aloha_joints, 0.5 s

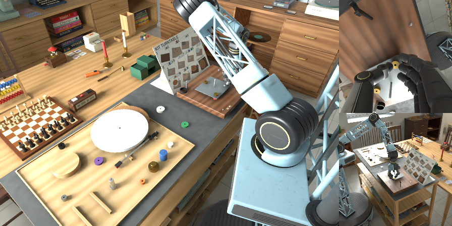R joints 30 59 -59 106 64 57 112, 282 -608 918, 3 2 -100, -63 77 0, 13, tips 0 -18 176, 30 16 178, 0 18 178, -30 17 179. Torso joints 559. Base. Camera 223 589 1709, 25 -70 -67, -95 -32 -1
[0.518, 1.023, -1.028, 1.847, 1.111, 0.998, 1.958, 0.09, 0.000, -0.018, 0.176, 0.030, 0.016, 0.178, 0.000, 0.018, 0.178, -0.030, 0.017, 0.179, 0.559, 0.000, 0.000, 0.000]

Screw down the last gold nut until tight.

[0.555, 0.961, -0.962, 1.847, 1.028, 0.948, 1.491, 0.07, 0.000, -0.017, 0.176, 0.030, 0.016, 0.178, 0.000, 0.016, 0.178, -0.030, 0.017, 0.178, 0.559, 0.000, 0.000, 0.000]
